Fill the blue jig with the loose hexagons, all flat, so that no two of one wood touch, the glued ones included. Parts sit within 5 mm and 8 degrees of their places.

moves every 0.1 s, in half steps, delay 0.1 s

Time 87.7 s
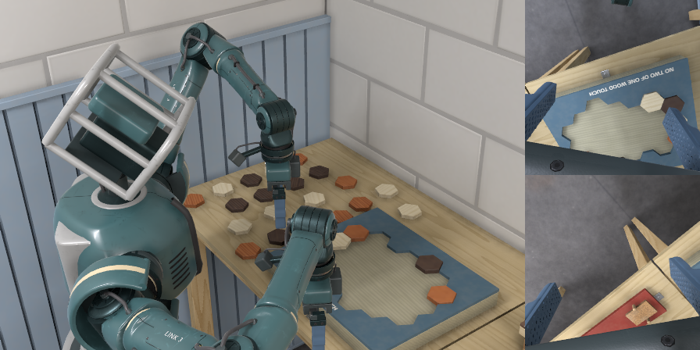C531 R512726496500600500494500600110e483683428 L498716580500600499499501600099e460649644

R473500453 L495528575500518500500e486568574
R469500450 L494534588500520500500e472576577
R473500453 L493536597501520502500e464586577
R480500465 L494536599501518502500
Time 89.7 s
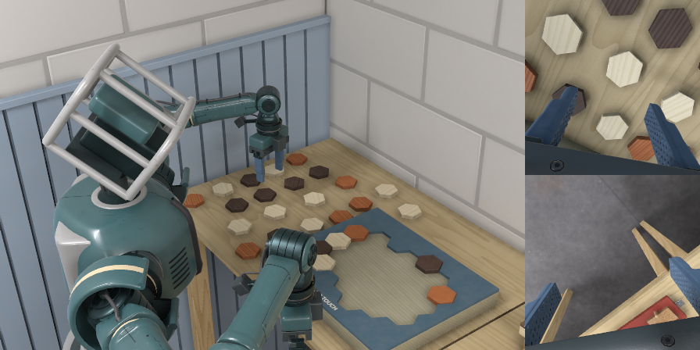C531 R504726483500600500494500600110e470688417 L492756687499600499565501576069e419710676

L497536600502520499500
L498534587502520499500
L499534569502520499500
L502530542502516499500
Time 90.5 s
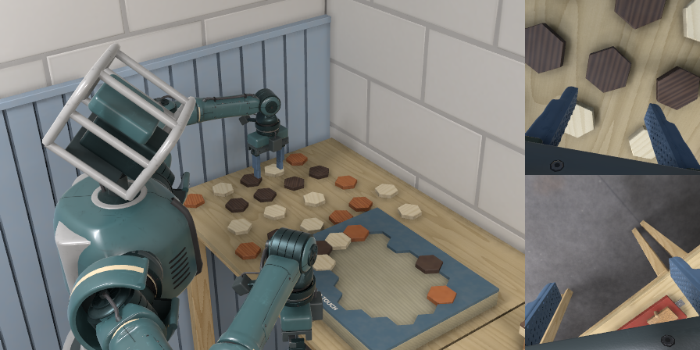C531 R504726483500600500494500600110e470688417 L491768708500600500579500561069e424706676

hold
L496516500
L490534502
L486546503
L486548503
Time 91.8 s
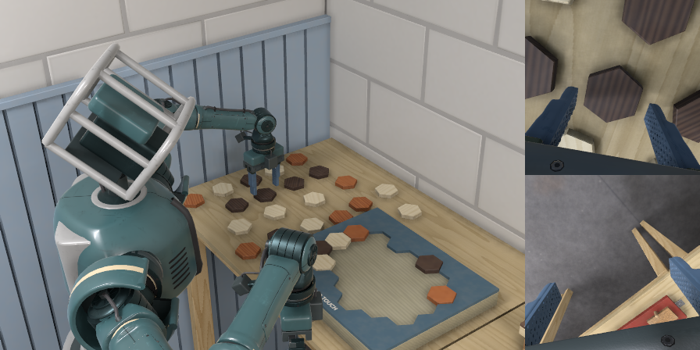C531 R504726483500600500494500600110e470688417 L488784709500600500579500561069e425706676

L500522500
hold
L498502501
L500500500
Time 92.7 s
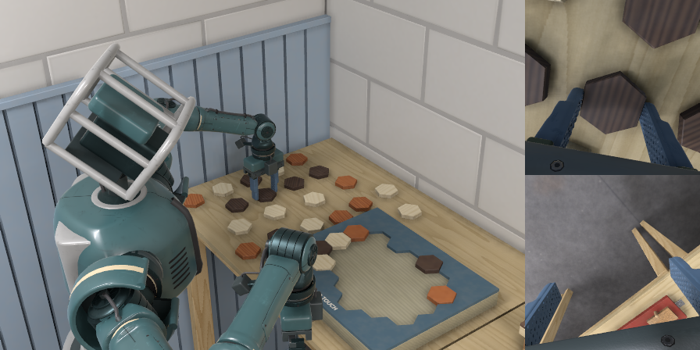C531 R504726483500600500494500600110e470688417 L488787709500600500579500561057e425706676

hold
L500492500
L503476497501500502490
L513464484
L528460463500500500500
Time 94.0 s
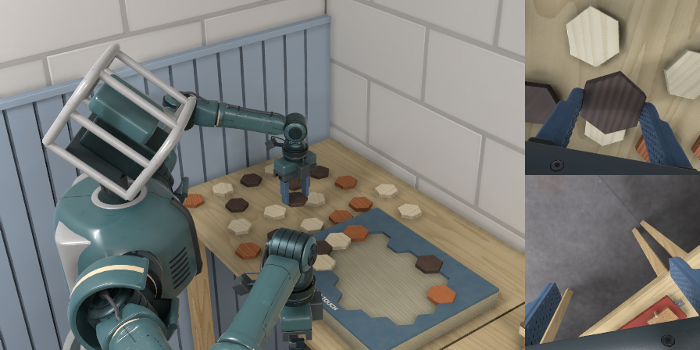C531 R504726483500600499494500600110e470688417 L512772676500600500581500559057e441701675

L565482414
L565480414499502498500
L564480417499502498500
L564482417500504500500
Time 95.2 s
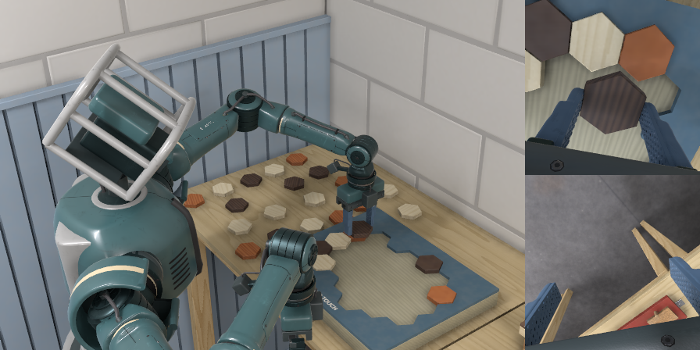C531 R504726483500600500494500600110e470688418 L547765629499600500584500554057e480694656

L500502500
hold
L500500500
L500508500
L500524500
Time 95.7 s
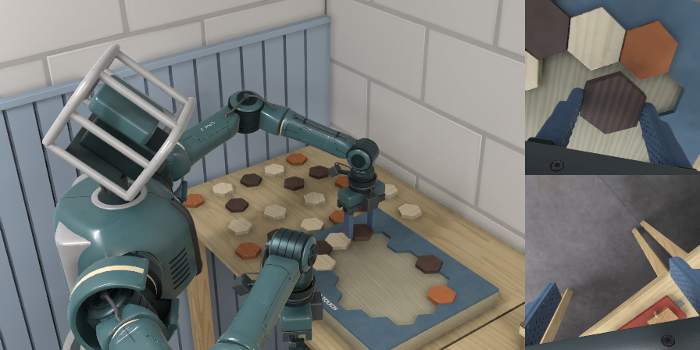C531 R504726483500600500494500600110e470688417 L547766629500600500584500554057e480695656

L500534500
L500530500
L500522500499498498500
L500520500
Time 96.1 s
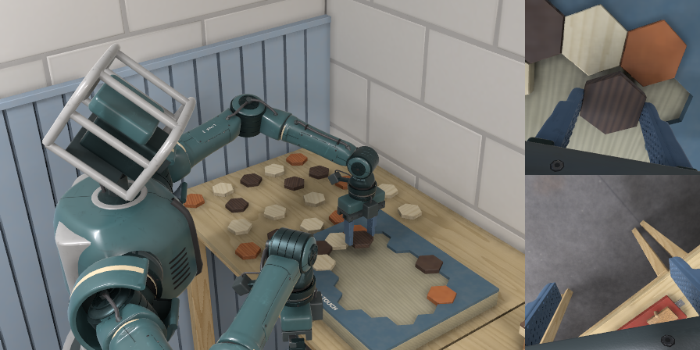C531 R504726483500600500494500600110e470688417 L547772629500600500584500555057e481698656

L500516500500500500500
L500514500
L500512500
L500510500
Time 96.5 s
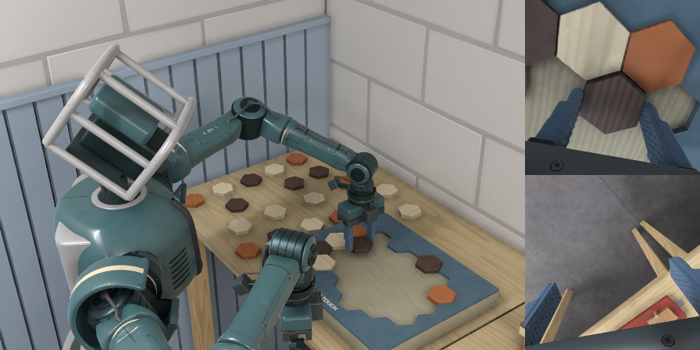C531 R504726483500600500494500600110e470688417 L547776629500600500584500555057e481699655

L500506500500500500510
L500502500500500500506
hold
hold
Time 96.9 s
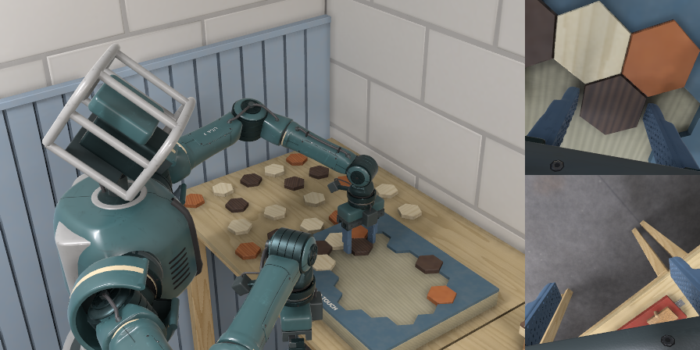C531 R504726483500600500494500600110e470688417 L548777629500600500584500555063e481700655

L500492500500500500505
L498480501
L485474510500494500500e484480513
L463478525500486500500
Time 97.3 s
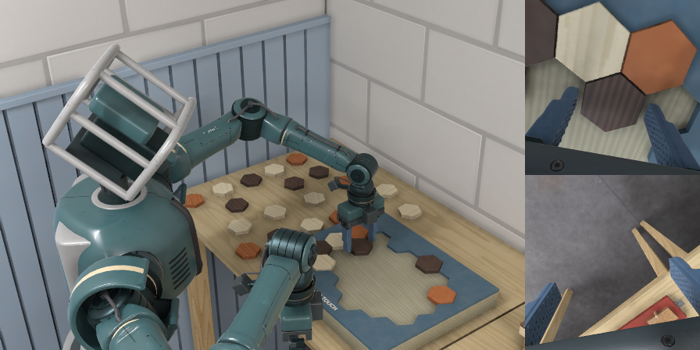C531 R504726483500600500494500600110e470688417 L547774629500600500583500555068e480697656

L442488538500478500500
L430498547500470500500
L427502550500464500500
L425504551500464500500
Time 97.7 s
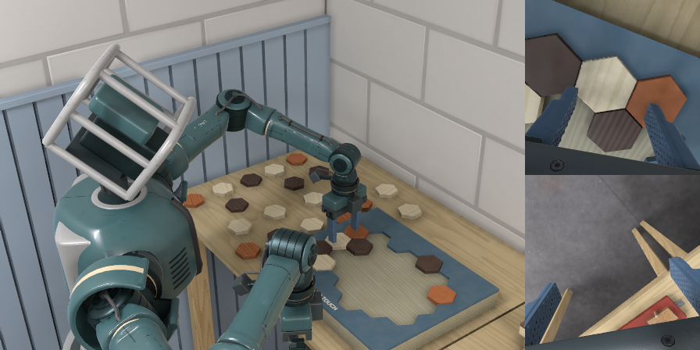C531 R504726483499600500494500600110e470688417 L534772638500600500571500570068e465697666

L425504551500464500500
L425504549500464500500
L425504549501464502500
L425502551501464502500
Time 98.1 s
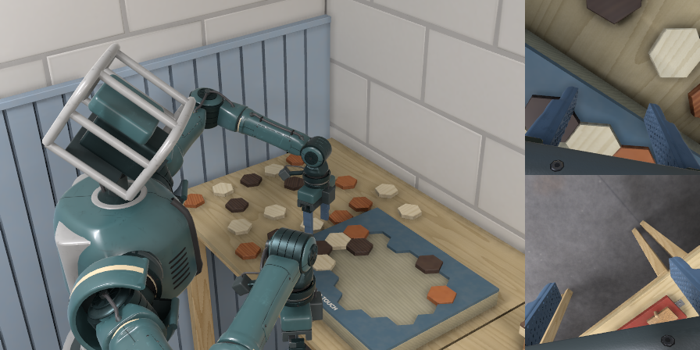C531 R504726483499600500494500600110e470688417 L518773649501600500549499587068e447700674

L427502550498464501500
L425504551498464501500
L425504549500464500500
L427504548501464502500
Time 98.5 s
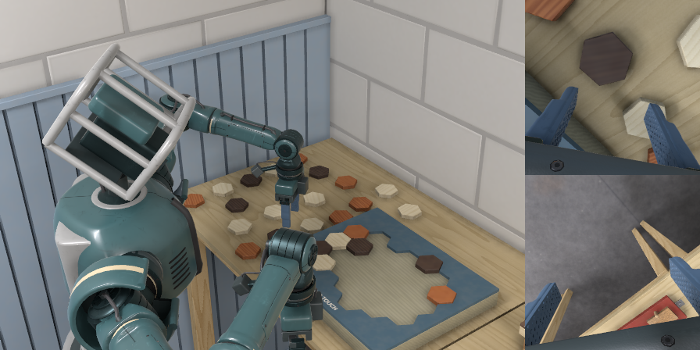C531 R504726483499600500494500600110e470688417 L501773660500600500523500597068e427705676

L427504550501464502500e419526491
L425504551500464500500e417532485
L427504548500464500500
L425504549501464502500
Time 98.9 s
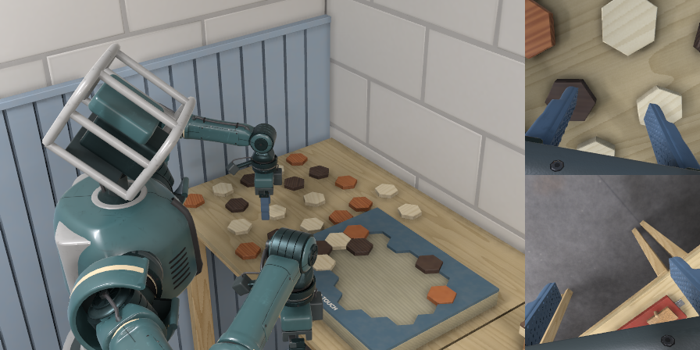C531 R504726483500600500494500600110e470688417 L485774671500600500496501600068e408711673

L425504551501464502500
L427504550500464500500e435520472
L425504551500464500500e436518469
L425504551502464499500e444518468
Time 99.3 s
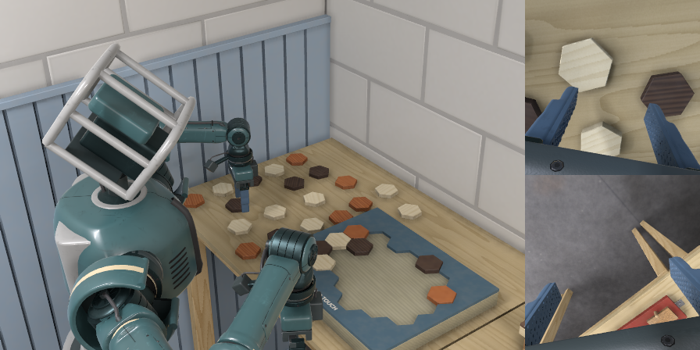C531 R504726483500600500494500600110e470688417 L469775682500600499468501595068e394715667

L427502550503466501500e452514470
L425502551501464502500
L425504551500464500500
L425506551500464500500
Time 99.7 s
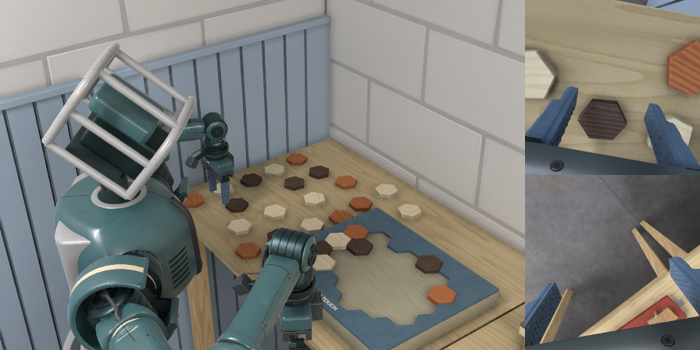C531 R504726483500600500494500600110e470688417 L452776694500600500444500583068e384717661

L432508546500468500500e475506480
L442512538501474502500e480510482
L459514527501482502500
L478518515
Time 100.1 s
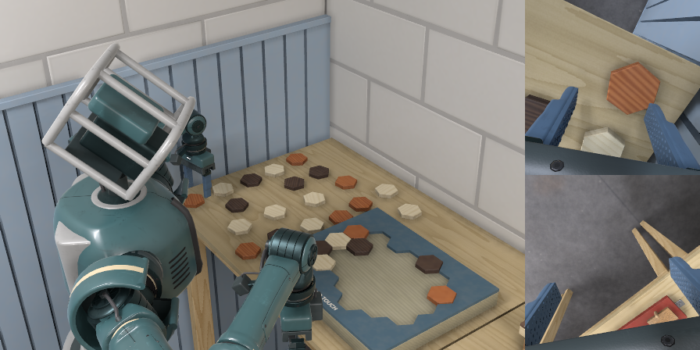C531 R504726483499600500494500600110e470688417 L438778703500600500427500568068e379719657

L491518506
hold
hold
hold
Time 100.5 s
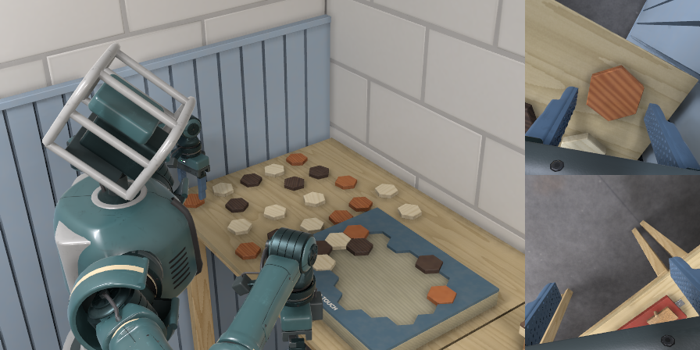C531 R504726483500600500494500600110e470688417 L436781704500600500426500567068e379719657

L499514503500498500500
L497528503
L497530503
L501522502
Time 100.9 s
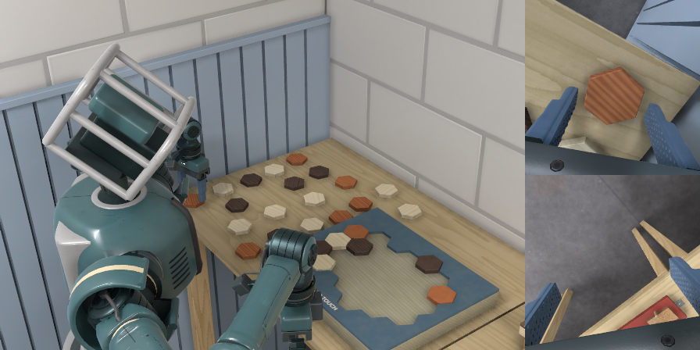C531 R504726483500600500494500600110e470688417 L436784705500600500425500566068e380720657

hold
L500502500
L500500500502500499482
hold
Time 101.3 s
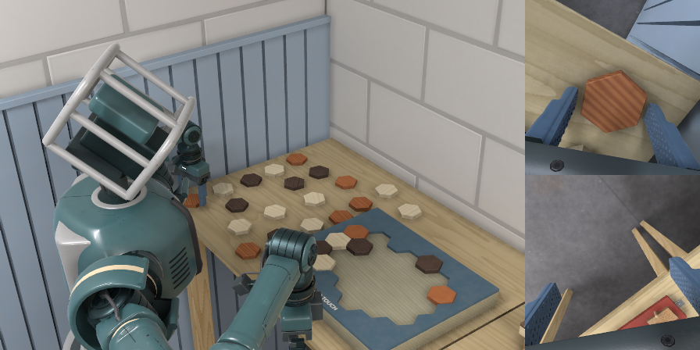C531 R504726483500600500494500600110e470688417 L436786705500600500425500566068e380720657

L500500500500500500500
hold
L499498498
L501484497
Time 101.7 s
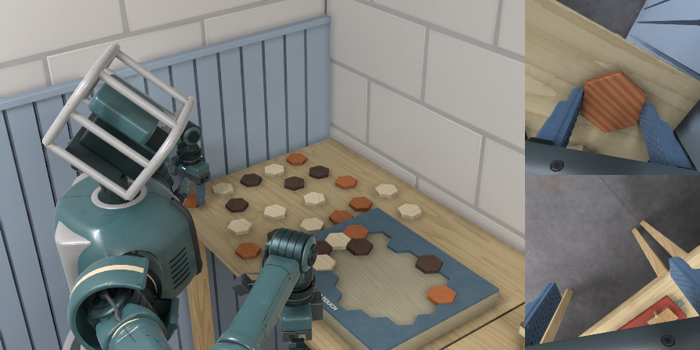C531 R504726483500600500494500600110e470688417 L436786705500600500425500566057e379720657

L506468493
L523462472500498500490e497498499
L540466450e500502500
L556474430500496500500e506502504
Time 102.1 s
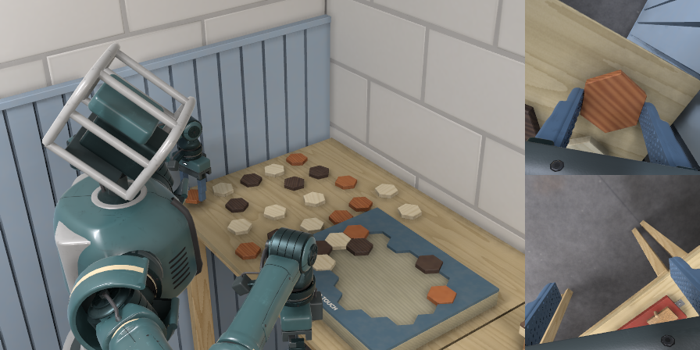C531 R504726483500600500494500600110e470688417 L439780700500600500424500566057e379719657

L565482419500494500500e513500510
L570488415e522500517
L570490415497496499500e530502522
L570490415497494499500e534496527
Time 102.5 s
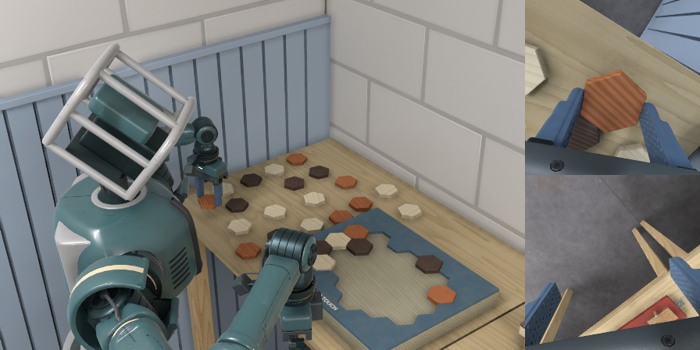C531 R504726483500600500494500600110e470688417 L453776683499600501423499563057e384719660

L568490415499494498500e547494531
L569490413500494500500e555492536
L568490415e569488539
L568488415499496498500e582478539
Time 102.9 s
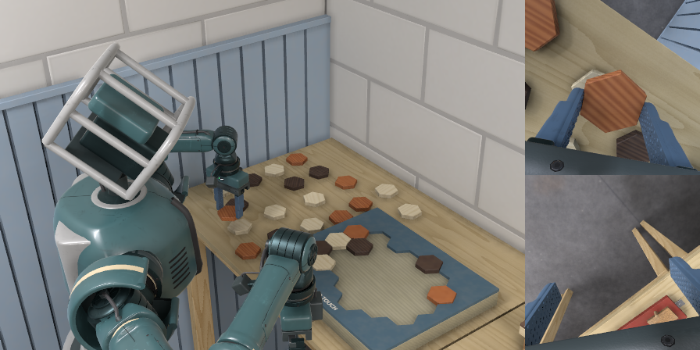C531 R504726483500600499494500600110e470688417 L468774664499600500420499560057e396717668

L570488415499494498500e590474538
L568490415499494498500
L570490416499494498500
L568490415498494501500
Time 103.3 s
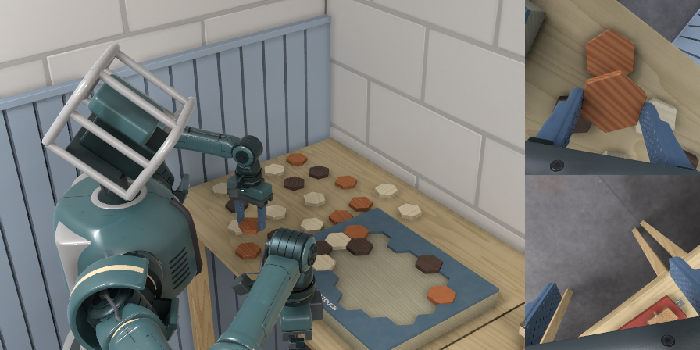C531 R504726483500600499494500600110e470688417 L483772645500600501418500557057e419709676

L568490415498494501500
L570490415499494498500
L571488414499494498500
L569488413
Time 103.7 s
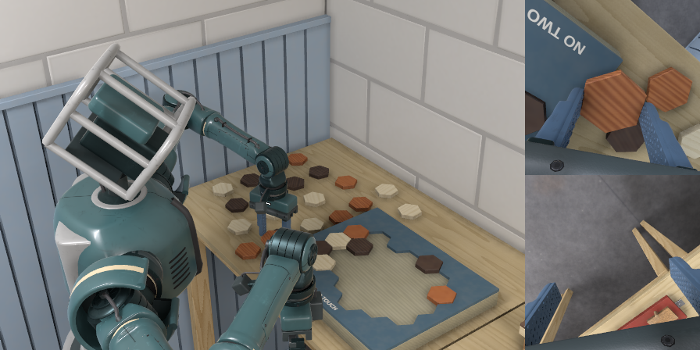C531 R504726483500600499494501600110e470688418 L498769626500600500415499553057e448697674

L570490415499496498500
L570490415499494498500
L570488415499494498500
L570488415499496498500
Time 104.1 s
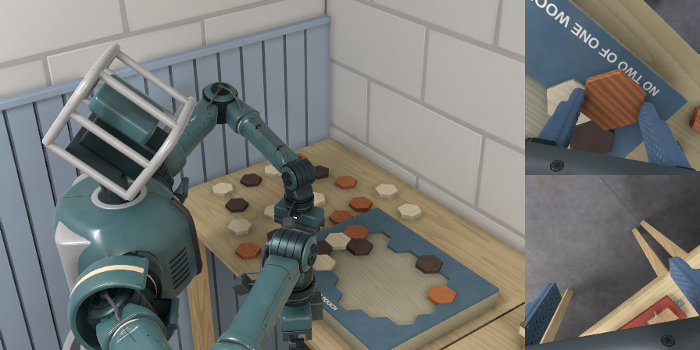C531 R504726483500600499494501600110e470688417 L514767607500600500413499550047e472692662

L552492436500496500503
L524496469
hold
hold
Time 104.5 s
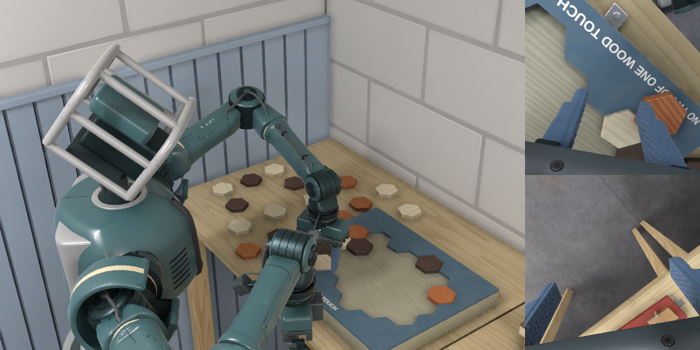C531 R504726483500600500494500600110e470688417 L522765596499600501412499548050e481691654

L491498510501502497518
L479496519501504497500
L466492533500506496500
L457490543502508493500
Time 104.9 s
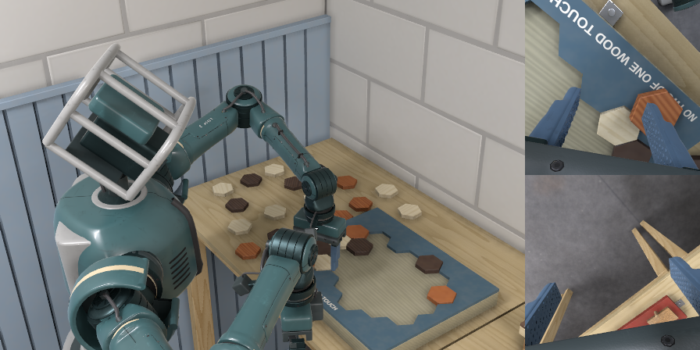C531 R504726483499600500494500600110e470688417 L519765599501600501413500549068e475691659

L456494545502508493500
L460500540502506495500
L474510525503506497500
L487518511503506497500
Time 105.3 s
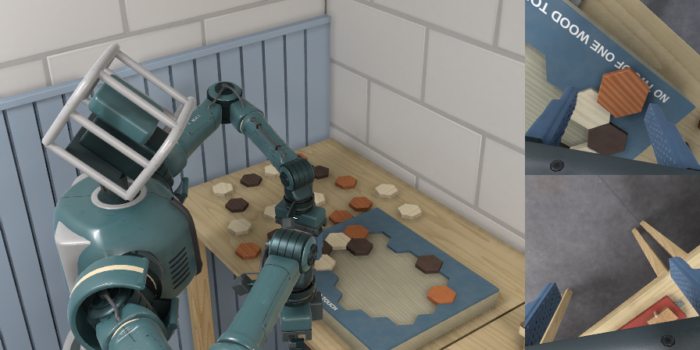C531 R504726483500600500494500600110e470688417 L510764608506600502416504554068e464693667

L497514503
hold
hold
hold
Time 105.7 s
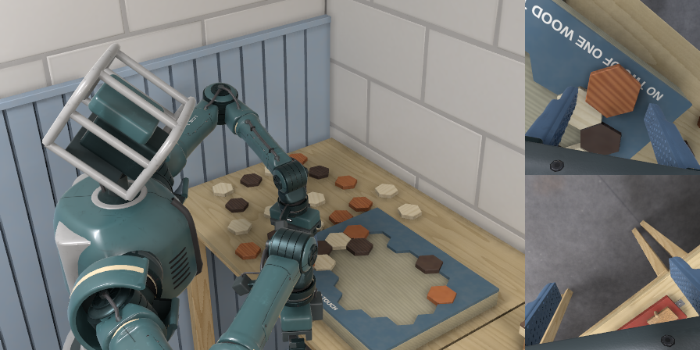C531 R504726483500600500494500600110e470688417 L509766609508600503417505556068e464694667

L503520501
L503540503498498501500
L503538503
L503524501
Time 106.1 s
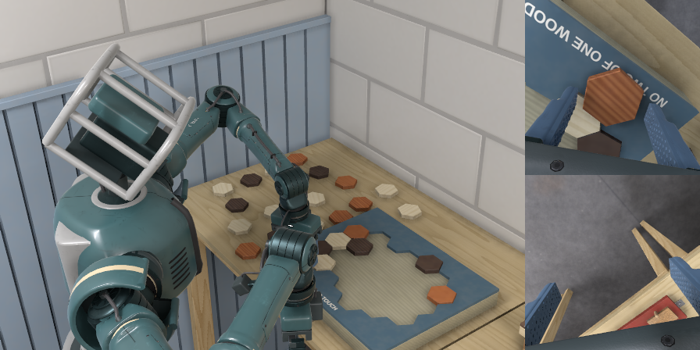C531 R504726483500600500494500600110e470688417 L510772609507600502417505555068e465696667

L500510500e502496499
hold
L500500500
L500500500500500500482
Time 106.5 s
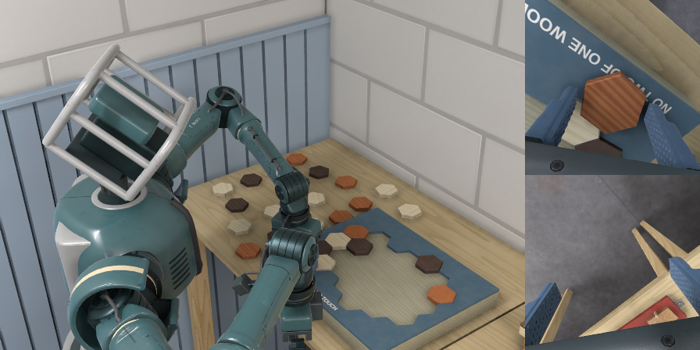C531 R504726483500600500494500600110e470688417 L510774609507600502417505555068e465696666

hold
hold
hold
L500498500
L502484499
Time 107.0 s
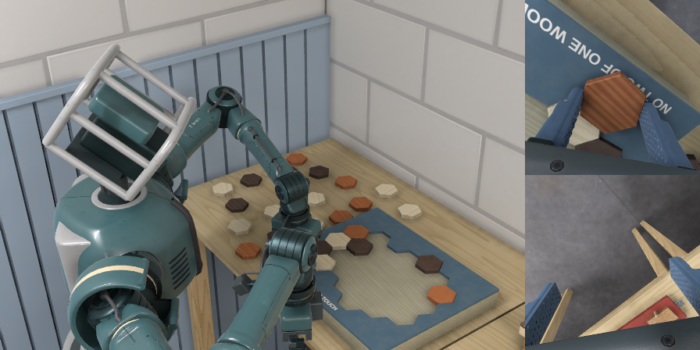C531 R504726483500600500494500600110e470688418 L510774609507600502417505555057e465696666

L508468493500500500490
L524462473501498502500
L543466451499494503500
L561476431498492505500
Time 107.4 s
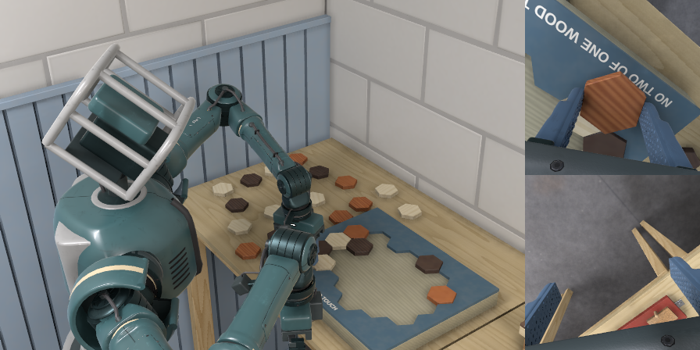C531 R504726483500600499494501600110e470688418 L514767605506600502416504554057e471692662

L568488422498492505500e584484428
L570492416498492505500e581488421
L569492419497490503500e570496421
L560498429497492503500
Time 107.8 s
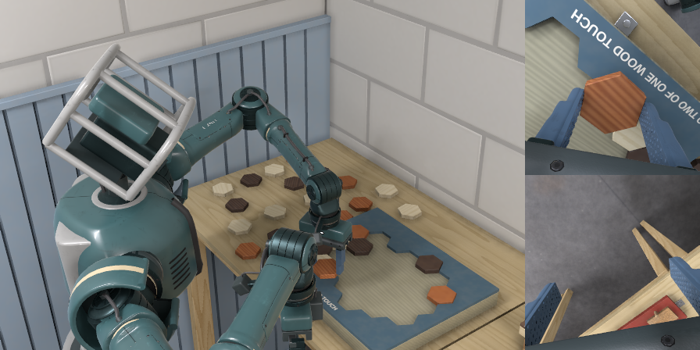C531 R504726483500600499494501600110e470688417 L528764588502600501413501548057e489690645

L550504442499494503500
L532512462
L517518483
L505514496
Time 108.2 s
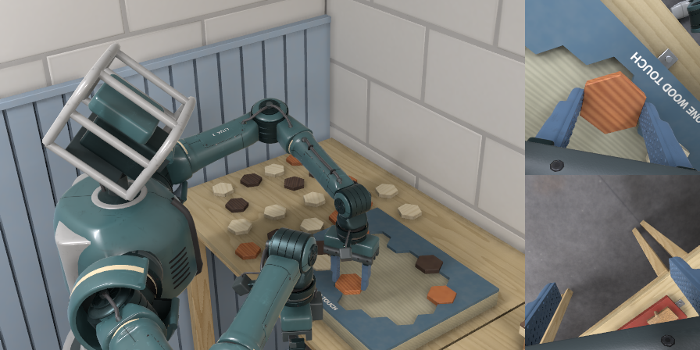C531 R504726483500600500494500600110e470688417 L537765577499600500411499545057e496693635

hold
L500500500
hold
L500504500
L501522502500498500500
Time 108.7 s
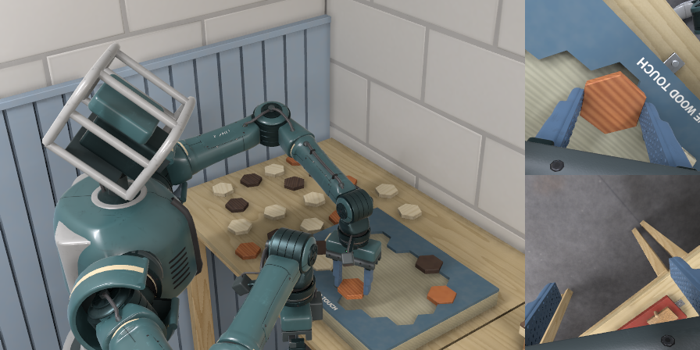C531 R504726483500600500494500600110e470688417 L538767577500600500411500545057e496693635

L503538501
L503536501
L500522500
L497514499
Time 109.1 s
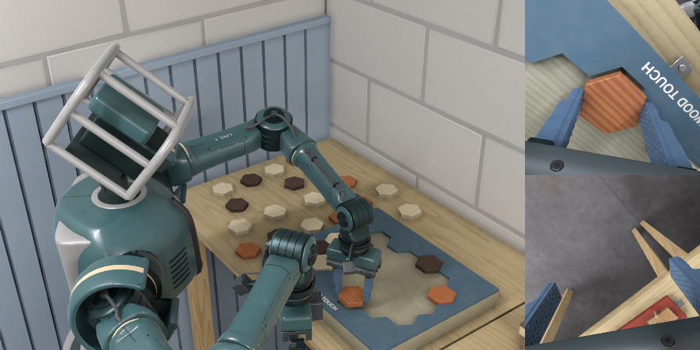C531 R504726483500600500494500600110e470688417 L538774577500600500410500544057e497697635

L497512499
L497510499
L499506498500500500510
L500504500500500500506
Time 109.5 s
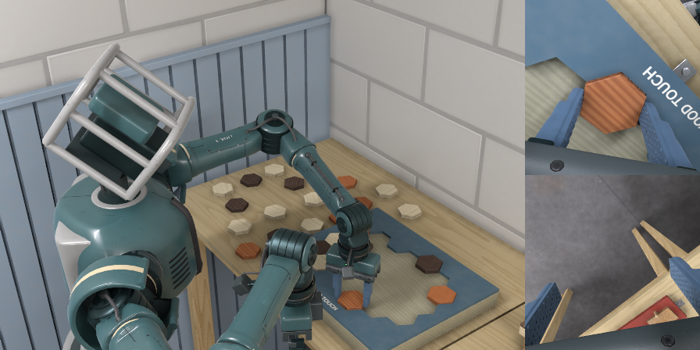C531 R504726483500600500494500600110e470688417 L538776577500600500410500544057e497698634

hold
hold
L499498503500500500505
L498486505e497486503
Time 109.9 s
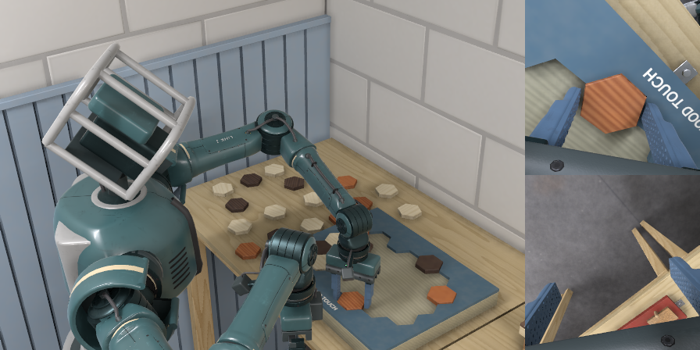C531 R504726483500600500494500600110e470688417 L538776577500600500410500544067e497698635

L493472509
L476472531
L458484557500498500500
L445494578500496500500
